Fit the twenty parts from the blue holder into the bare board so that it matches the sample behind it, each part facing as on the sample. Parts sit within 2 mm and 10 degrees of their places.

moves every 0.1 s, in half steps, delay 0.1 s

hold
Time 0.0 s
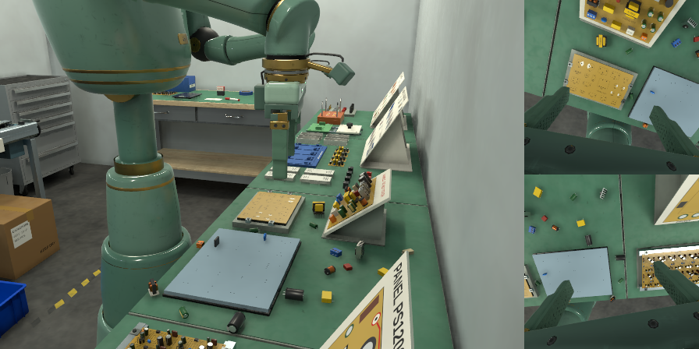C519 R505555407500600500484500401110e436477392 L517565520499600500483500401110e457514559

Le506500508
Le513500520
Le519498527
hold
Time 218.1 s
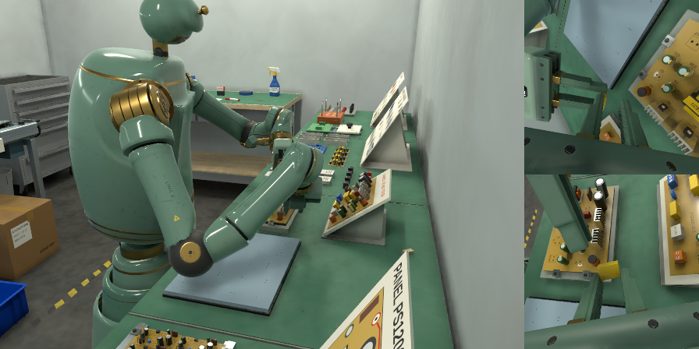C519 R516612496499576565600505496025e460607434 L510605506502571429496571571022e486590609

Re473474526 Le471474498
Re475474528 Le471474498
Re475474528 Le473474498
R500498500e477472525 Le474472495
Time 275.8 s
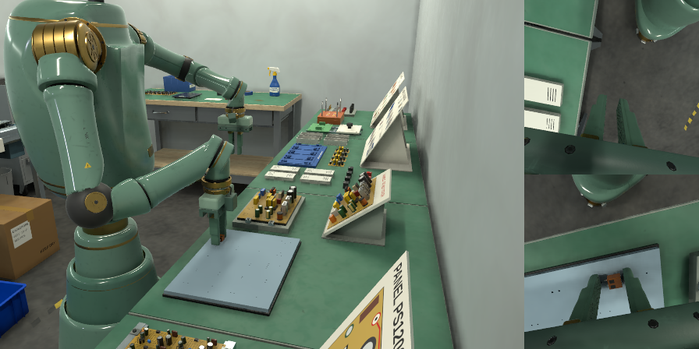C519 R470626483500600500529500596031e414584438 L474607605498600500404498529016e425538656

R500458500500512500500
R500456500500528500500
R500470498500552500500e522484479
R499486496500572500500
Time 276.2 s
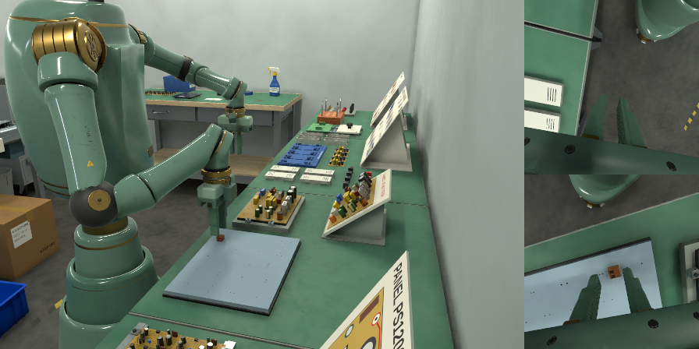C519 R470619483501600501543499590031e417582435 L474607605498600500404498529016e425538656

R499496494500584500500
R499498494500590500500e498502500
R499500494500594500500
R499500496500592500500e495504505
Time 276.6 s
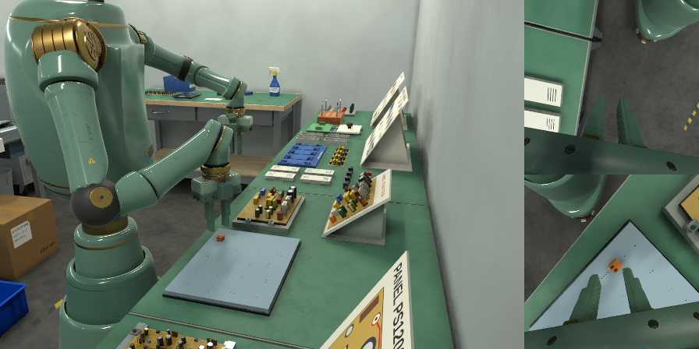C519 R470618482501600500587499549031e417581434 L474607605498600500404498529016e425538656

R501498496500592500500
R499500496500584500500e495502505
R499500496500570500500
R499506496500550500500
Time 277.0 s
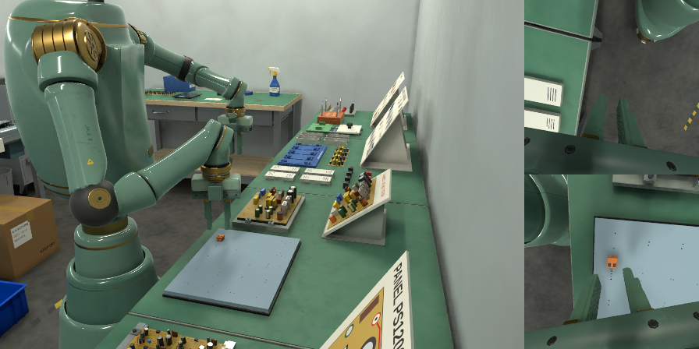C519 R470618481500600500599500489031e416582435 L474607605499600500404498529016e425538656

R500514498500528500500
R498520500e486510513
R500516500500502500500e488510513
R500510500
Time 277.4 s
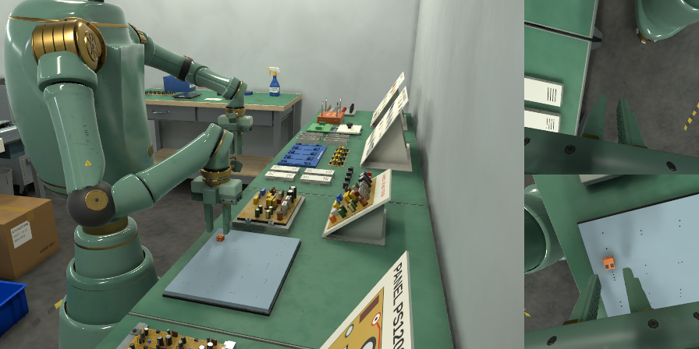C519 R470621481500600500596500471031e414583437 L474607605498600500404498529016e425538656

hold
R498500500500500500500
hold
R500500500
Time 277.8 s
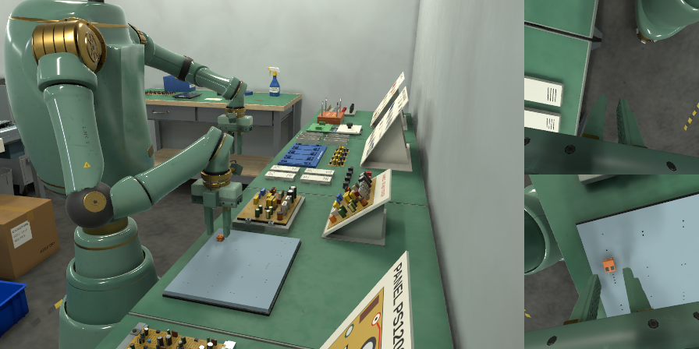C519 R470622481500600500595500470031e414583437 L474607605499600500404498529016e425538656

hold
R500502500
R498506500500502500500
R498510500
R498510500
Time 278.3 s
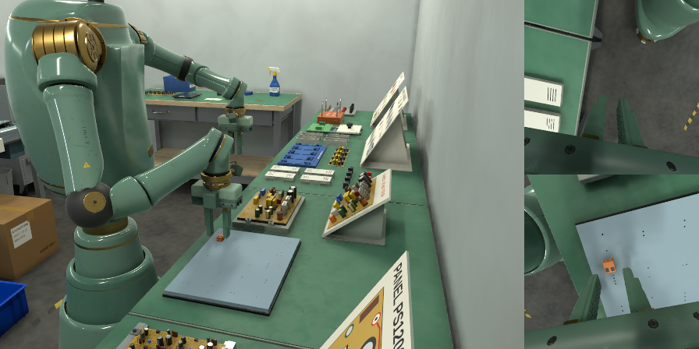C519 R470623481500600500595500470031e413584437 L474607605498600500404498529016e425538656

R500508500
R498508500
R500508500
R500508500
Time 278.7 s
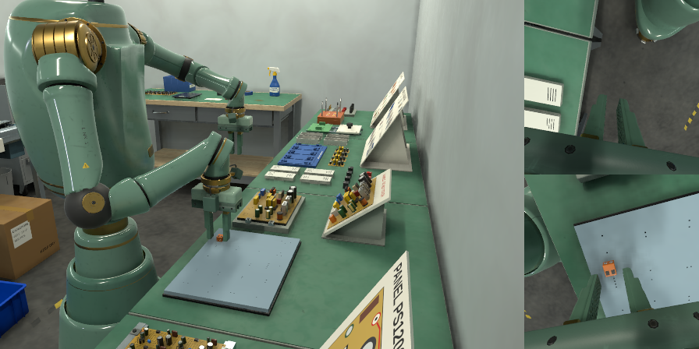C519 R470625481500600500595500470031e413584438 L474607605498600500404498529016e425538656

R500508500
R498506498
hold
R500500500
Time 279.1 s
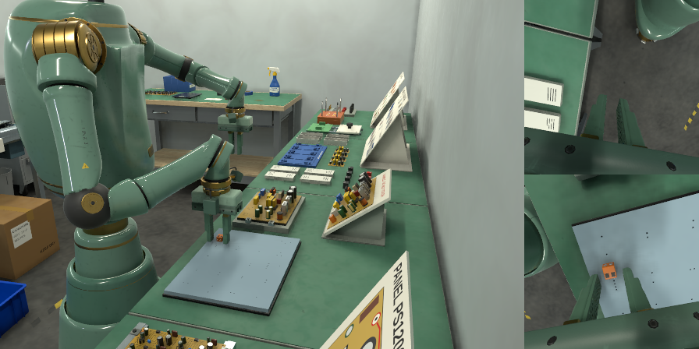C519 R470626481500600500595500470031e412584438 L474607605499600500404498529016e425538656

hold
hold
R500500500500500500478
hold
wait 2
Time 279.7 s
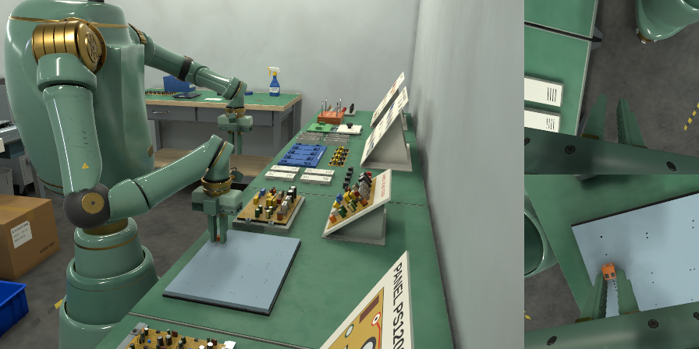C519 R470626481500600500595500470014e412584438 L474607605498600500404498529016e425538656

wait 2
R498490500502500500500 L500500492498496500508
R499480504504498499500 L499498478494488499500
R503468516516492501500 L499498443488468500500
R507460533535484501500e501496496 L498498411480450502500
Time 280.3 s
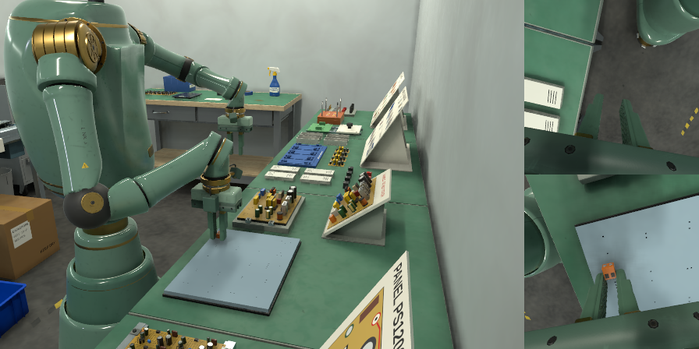C519 R470623482500600505596501472014e413583437 L474607600499600496402499518024e427540655

R514456556561474498500e487504505 L500498380473434506500
R517458574578466494500e477512519 L500496363469424510500
R518460576581466487500e475518530 L498494353466422515500
R518464566572472485500e479518535 L498494353465422519500
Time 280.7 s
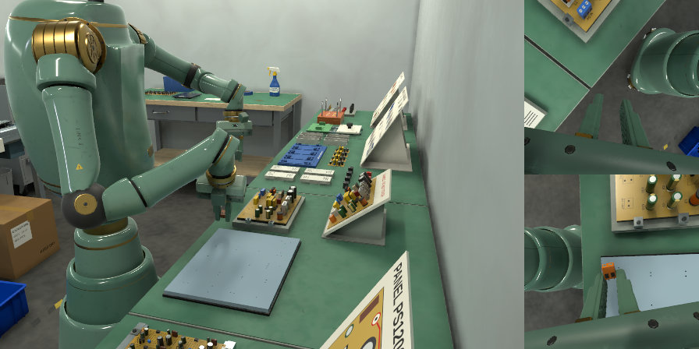C519 R473614496497586551600506496014e410585440 L474606572499597476406491468024e435547646

R511474543551484490500e486512529 L497494356464424524500
R507484523529492494500 L497494356463424528500
L499494353464426534500
L499492355465428538500
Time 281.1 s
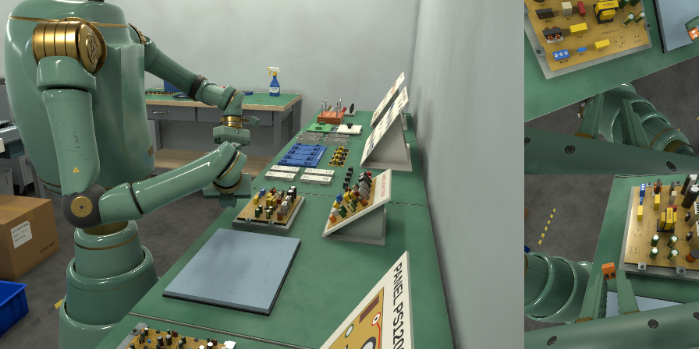C519 R475610502497571571600500505014e408587444 L474605542500588453440463429024e441557633

L499492357463432540500
L499492364464436542500
L499492384469448539500
L500494408476460531500
